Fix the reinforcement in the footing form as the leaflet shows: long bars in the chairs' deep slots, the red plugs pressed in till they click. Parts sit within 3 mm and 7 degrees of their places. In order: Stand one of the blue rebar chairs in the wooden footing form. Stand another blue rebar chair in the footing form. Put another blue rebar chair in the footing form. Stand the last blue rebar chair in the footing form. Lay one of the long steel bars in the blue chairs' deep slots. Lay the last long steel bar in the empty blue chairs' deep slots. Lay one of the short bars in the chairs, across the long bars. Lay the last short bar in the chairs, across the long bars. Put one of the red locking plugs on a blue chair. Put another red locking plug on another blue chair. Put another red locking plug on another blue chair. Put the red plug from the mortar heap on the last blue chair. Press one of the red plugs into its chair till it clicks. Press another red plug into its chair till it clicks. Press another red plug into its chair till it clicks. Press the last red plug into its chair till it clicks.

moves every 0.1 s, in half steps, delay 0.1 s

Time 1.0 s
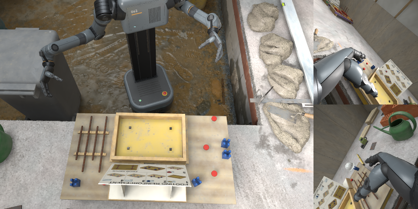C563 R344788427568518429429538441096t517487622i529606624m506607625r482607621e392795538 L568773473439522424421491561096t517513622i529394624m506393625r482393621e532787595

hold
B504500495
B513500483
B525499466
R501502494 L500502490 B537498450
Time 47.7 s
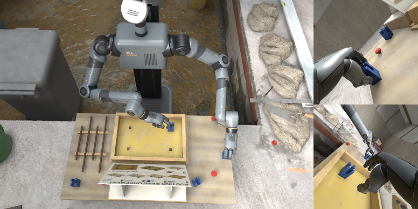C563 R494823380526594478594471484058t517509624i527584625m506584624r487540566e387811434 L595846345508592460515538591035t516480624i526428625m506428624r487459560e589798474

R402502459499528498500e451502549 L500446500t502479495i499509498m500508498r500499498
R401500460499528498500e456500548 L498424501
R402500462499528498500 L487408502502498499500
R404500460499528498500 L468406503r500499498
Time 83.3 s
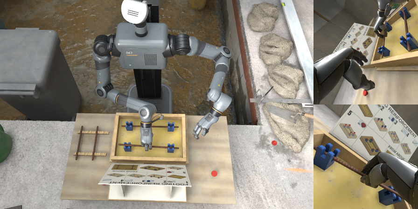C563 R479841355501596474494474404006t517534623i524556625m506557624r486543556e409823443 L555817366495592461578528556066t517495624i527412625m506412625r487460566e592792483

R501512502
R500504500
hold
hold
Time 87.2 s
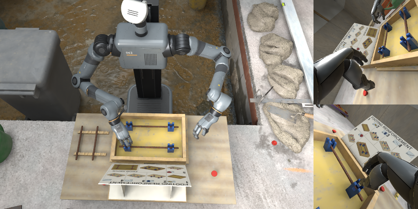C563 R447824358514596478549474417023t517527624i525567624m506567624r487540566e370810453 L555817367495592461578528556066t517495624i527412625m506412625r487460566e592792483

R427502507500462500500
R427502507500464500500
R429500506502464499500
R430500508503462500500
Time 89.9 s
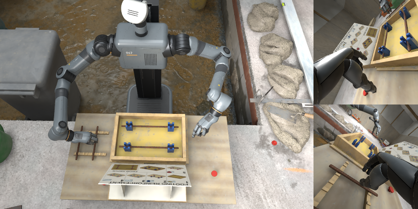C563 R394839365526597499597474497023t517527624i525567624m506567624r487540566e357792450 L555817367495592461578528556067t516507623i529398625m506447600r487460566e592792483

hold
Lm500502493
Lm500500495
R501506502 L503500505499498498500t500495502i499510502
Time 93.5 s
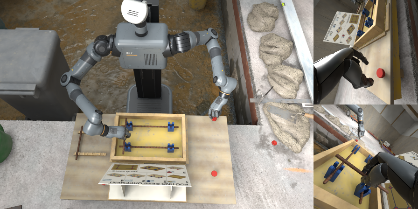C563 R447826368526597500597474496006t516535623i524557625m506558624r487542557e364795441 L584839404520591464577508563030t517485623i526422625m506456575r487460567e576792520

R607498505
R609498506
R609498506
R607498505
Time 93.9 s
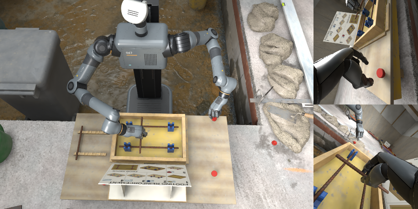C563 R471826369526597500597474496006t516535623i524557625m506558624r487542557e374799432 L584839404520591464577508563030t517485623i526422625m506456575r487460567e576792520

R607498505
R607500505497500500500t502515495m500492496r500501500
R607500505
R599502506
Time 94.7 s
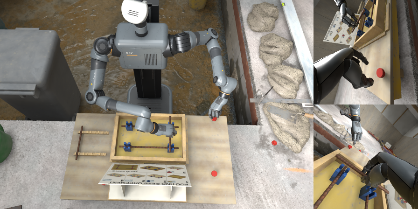C563 R511828371526597500597474497006t517535624i524557625m506557624r486543557e401801418 L584839404520591464577508563030t517485623i526422625m506456575r487460567e576792520

R503510500
R497504500
hold
hold
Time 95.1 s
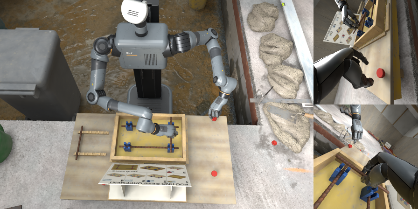C563 R512831371526596499596474497006t517535624i524557625m506557624r486543557e403802419 L584839404520591464577508563030t517485623i526422625m506456575r487460567e576792520

hold
hold
hold
R500500500
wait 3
R498508501498500501500
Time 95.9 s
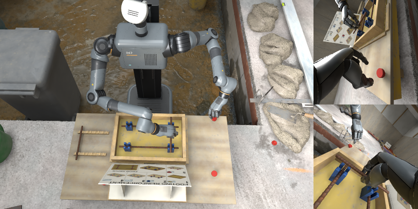C563 R512831371526596499596474497006t517535624i524557625m506557624r486543557e403802419 L584839404520591464577508563030t517485623i526422625m506456575r487460567e576792520

R500518503496500501500
R500524503
R501524502497500500500
R500526500
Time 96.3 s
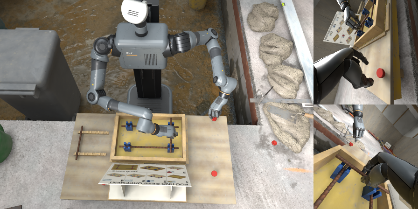C563 R512835371526597497596474497006t517535624i524557625m506557624r486543557e402803420 L584839404520591464577508563030t517485623i526422625m506456575r487460567e576792520

R500524500
R498522501
R498520501
R500512500
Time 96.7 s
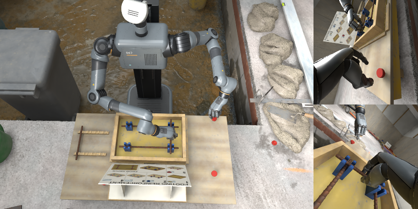C563 R512840371526597497596474497006t517535624i524557625m506557624r486543557e403805421 L584839404520591464577508563030t517485623i526422625m506456575r487460567e576792520

R500506500
hold
hold
Rt502512496i500494498m500494497
R500496500t501504499i500498499m500498499
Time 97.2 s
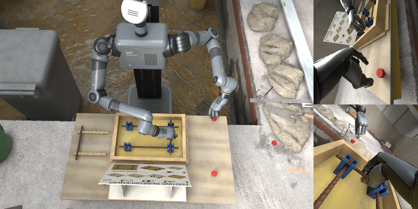C563 R512842371526596497596474497006t517535624i524557625m506557624r486543557e403806422 L584839404520591464577508563030t517485623i526422625m506456575r487460567e576792520

Rt500499500i500501500m500501500
Rt500499500i500501500
Rt500499500i500502500m500502500
R498496501t500498500i500502500m500502500
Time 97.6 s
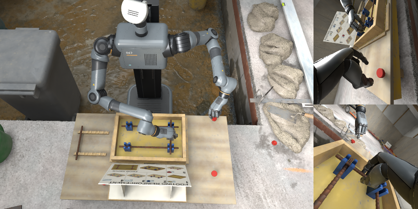C563 R512841371526597497596474497010t517532624i525559625m506559624r486543557e403806422 L584839404520591464577508563030t517485623i526422625m506456575r487460567e576792520

R498486501t500495500i501507500m500506500r500499502
R500472500t500492499i501508500m500507500r500499505
R497450500t500495500m500506500r500499505
R490434500t501500500i500501500m500501500r500499505
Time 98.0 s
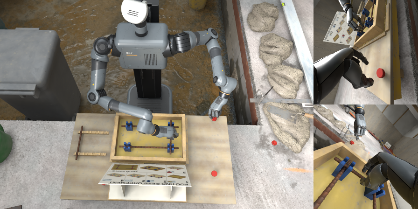C563 R512837371526597497596474497022t517527624i525566625m506565624r487542560e403805421 L584839404520591464577508563030t517485623i526422625m506456575r487460567e576792520

R460436499t500501500i500500499m500501500r500499505
R426448496i500499500r500499504
R402472496r500499503
R393490495503500500500i500501500
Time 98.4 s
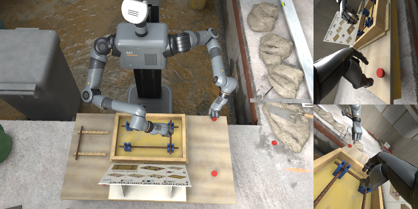C563 R501825370526596496596474497023t517527623i525566624m506566624r487540565e395801420 L584839404520591464577508563030t517485623i526422625m506456575r487460567e576792520

R392500496r500500501
R390502497
R390502497
R387502496
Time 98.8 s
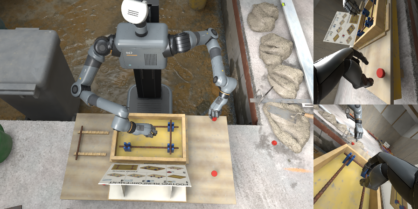C563 R477824370526597497597474497023t517527623i525567624m506567624r487540567e380800428 L584839404520591464577508563030t517485623i526422625m506456575r487460567e576792520

R389502495502500499500
R391502494
R389502495503498500500
R389502495
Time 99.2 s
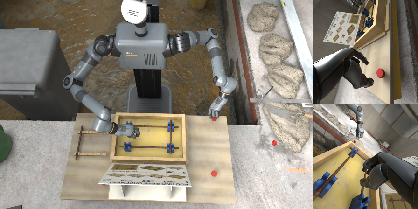C563 R453824369526596497596474497023t517527623i525567624m506567624r487540567e367797438 L584839404520591464577508563030t517485623i526422625m506456575r487460567e576792520

R389502495e461474535
R391500494
R391500494
R392502496
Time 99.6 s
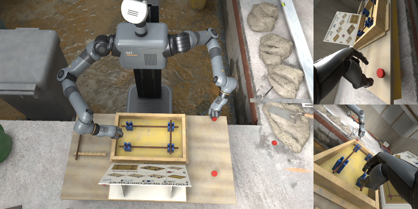C563 R429824368526596498596474497024t517527623i525567624m506567624r487540567e359792446 L584839404520591464577508563030t517485623i526422625m506456575r487460567e576792520

R392500496503500500500
R392500496
R392500496
R392502496
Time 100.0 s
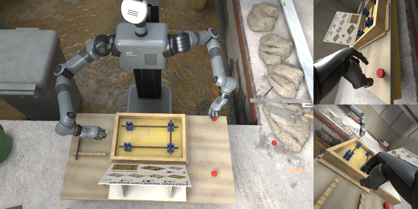C563 R406824367526596499596474497024t517527623i525567624m506567624r487540567e355789451 L584839404520591464577508563030t517485623i526422625m506456575r487460567e576792520

R392500496e492480499
R392502496e494478492
R396512495e500486486
R404528496e505494479
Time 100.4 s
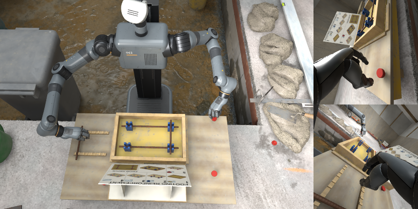C563 R382825366527596499596473497024t517527623i525567624m506567624r487540567e353785451 L584839404520591464577508563030t517485623i526422625m506456575r487460567e576792520

R430548498
R460562499
R486556500
R497536500501500502500
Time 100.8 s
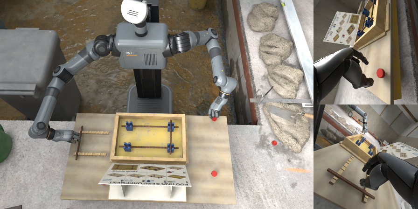C563 R369835366527596499596473497024t517527623i525567624m506567624r487540567e355786447 L584839404520591464577508563030t517485623i526422625m506456575r487460567e576792520

R502518499
R502508499
hold
hold
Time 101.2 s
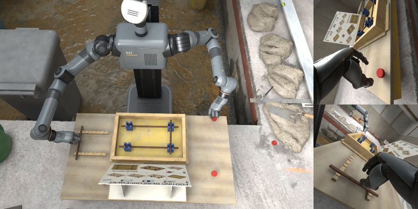C563 R369839365526597499596474497024t517527623i525567624m506567624r487540567e357788446 L584839404520591464577508563030t517485623i526422625m506456575r487460567e576792520

hold
R501512502
R502526503
R502542503
R501550502500500503500t500502500i500499500m500498500
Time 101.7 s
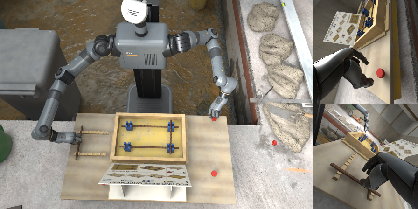C563 R369843366526596499596474497024t517527623i525567624m506567624r487540567e357789446 L584839404520591464577508563030t517485623i526422625m506456575r487460567e576792520

R500546500t500505500i500497500m500496500
R500534500
R500518500t500504500i500496500m500496500
Rt500504500i500496500m500496500
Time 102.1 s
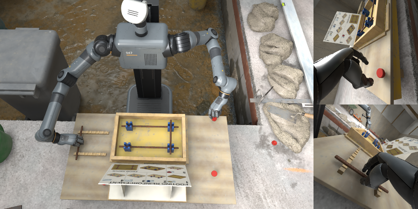C563 R369852366525597499597475497016t517531623i525564624m506563624r487540567e360792444 L584839404520591464577508563030t517485623i526422625m506456575r487460567e576792520

Rt500504500m500496500
Rt500504500i500496500m500496500
Rt500499500i500496500m500495500
Ri500496500m500501500
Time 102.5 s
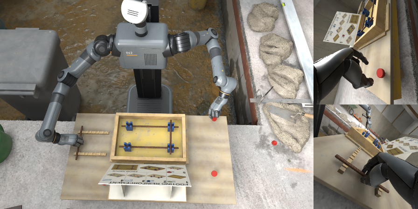C563 R369852366525597499597475497010t517534624i525560624m506560625r487540567e360792444 L584839404520591464577508563030t517485623i526422625m506456575r487460567e576792520

Rt500503499i500500499m500499499
Rt501511497i500499499m500497498r500500498
Rt502517495i500496498m500493497r500500497
R500496500t502517495i499494498m500492497
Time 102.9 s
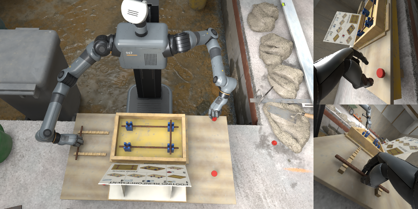C563 R369852366525597499597475497008t517535623i525560624m506559624r487540566e360792444 L584839404520591464577508563030t517485623i526422625m506456575r487460567e576792520

R500486500t502515495r500500497
R500472500i499493498r500500497
R500450500
R503432500r500500497e479474512
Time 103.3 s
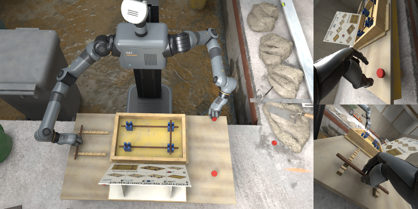C563 R369848366525597499597475497007t517536623i525560624m506559624r487540562e359791445 L584839404520591464577508563030t517485623i526422625m506456575r487460567e576792520

R506414501e476468515
R516406501e477470516
R545422505r500501497e481480521
R576446507e486492525
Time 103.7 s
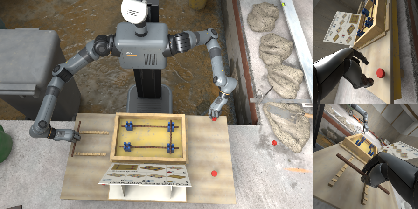C563 R372830366524597499597475497006t517536623i525559624m506559624r487540560e354785448 L584839404520591464577508563030t517485623i526422625m506456575r487460567e576792520

R596472508e493504522
R605490509e499512516
R606498511500500497500t501514495r500501499e502514510
R605500509e505514504
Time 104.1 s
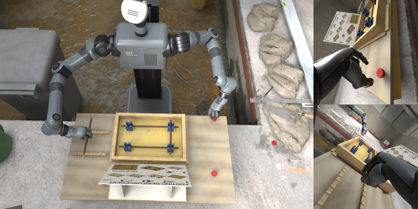C563 R393825368524597499597476497007t517536623i525559624m506559624r487541557e353785453 L584839404520591464577508563030t517485623i526422625m506456575r487460567e576792520

R605500509
R605498509
R605498509
R606498511
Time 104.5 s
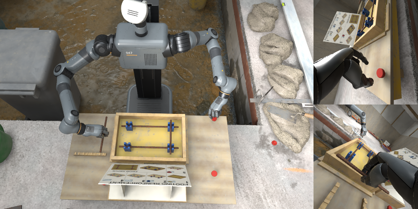C563 R415825370525597500597475497006t517536623i525559624m506559624r486542556e354789452 L584839404520591464577508563030t517485623i526422625m506456575r487460567e576792520

R603498511
R602500509
R589506508
R573510507
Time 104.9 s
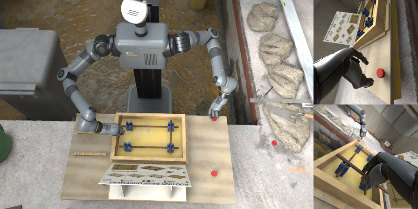C563 R438826372525597500597475497006t517536623i525559624m506559624r486542556e359793447 L584839404520591464577508563030t517485623i526422625m506456575r487460567e576792520

R545518505e514510488
R521520502e507504495
R506514501
R501506502
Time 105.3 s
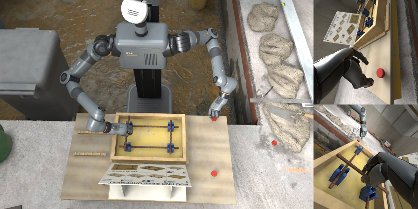C563 R446830373525597500597475497006t517536623i525559624m506559624r486542556e362796444 L584839404520591464577508563030t517485623i526422625m506456575r487460567e576792520

hold
hold
hold
R499510498498496501500
R499522498498494501500
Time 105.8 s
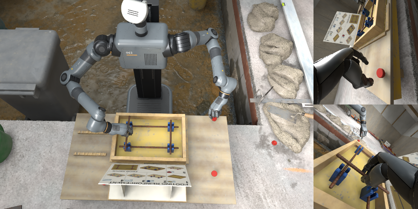C563 R446830373526597499597474497006t517536623i525559624m506559624r486542556e362796445 L584839404520591464577508563030t517485623i526422625m506456575r487460567e576792520

R500528500500494500500
R500530500500494500500
R500528500
R500526500
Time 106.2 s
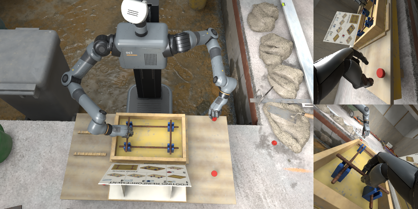C563 R446836373525597500597475502006t517536623i525559624m506559624r486542556e364798444 L584839404520591464577508563030t517485623i526422625m506456575r487460567e576792520

R501524502
R500520500t501513496m500492496r500501500
R500512500
R500506500
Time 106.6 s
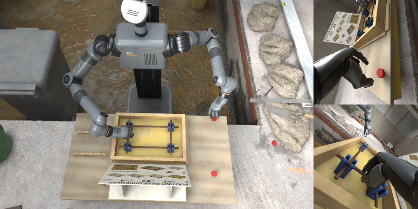C563 R446841373525597500597475502007t517536623i525559624m506559624r486542556e365800444 L584839404520591464577508563030t517485623i526422625m506456575r487460567e576792520

hold
hold
hold
Rt501507498i500497499m500496498 L500514500
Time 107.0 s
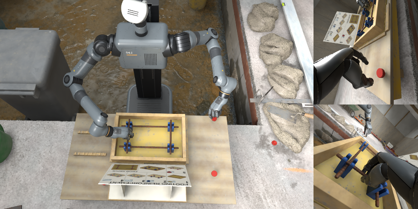C563 R446842373525597500597475502006t517536623i525559624m506558624r486543556e365800444 L584839404520591464577508563030t517485623i526422625m506456575r487460567e576792520

R500500500t500499500i500499500m500499500 L501528502
Ri500501500m500501500 L503544500
Rt500499500i500502500m500502500 L503550500500502500500
Rt500499500i500503500m500503500 L500532500e477538495
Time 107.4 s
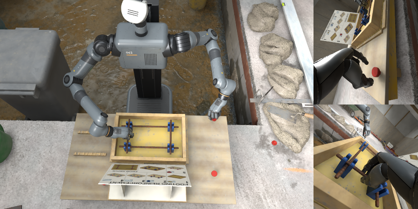C563 R447842373525597500597475502009t517534624i525560624m506559624r486543556e365800444 L585846404520591464577508563030t517485623i526422625m506456575r487460567e576793520

Rt500498500i500503500m500503500 L500512500e454562491
Rt500492500i501506500m500507500r500498504 Le442572484
Rt500493500r500497506 L500498500e441570478
Rr500497507 Le439568472
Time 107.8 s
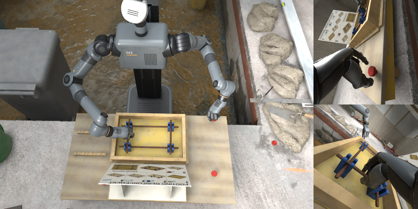C563 R446842373525597500597475502018t517530624i525565624m506564624r487542558e365800444 L585849404519591464578509563030t517485623i526422625m506456575r487460567e568804517

Rr500499506 Le439562465
Rr500500504 Le438556461
Rr500500503 L502498499e439552455
L502506499t500495501i500506500e450540460
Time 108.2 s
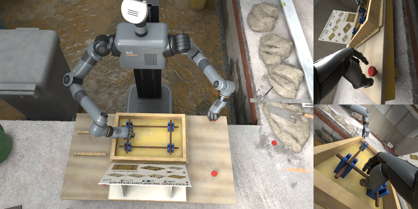C563 R446842373525597500597475502024t516526624i525567624m506567624r487540565e365800444 L585849404519591464578509563030t517485623i526422625m506456575r487460567e554818510

Rr500500501 L500520500t500489501i499512500e468520479
R500494500 L500522500t500488500i499513499e487506495
R501484502 L500512500t500489500i499507500
R500468500 Lt500498499i499504499
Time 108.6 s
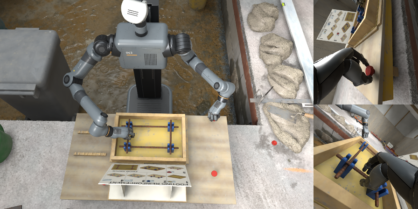C563 R446841373525597500597475502025t516526624i525567624m506567624r487540567e365800444 L585852404519591464578508563017t516477624i525432625m506456575r487460567e547823505

R500448500 Lt502491498i499511497m500500498r500500498
R497430500 Lt503485496i499519494m500500497r500500497
R494412499497502500500 Lt503480495i498520493
R478412501494504502500 Lt503480495i498521493m500500497r500500497
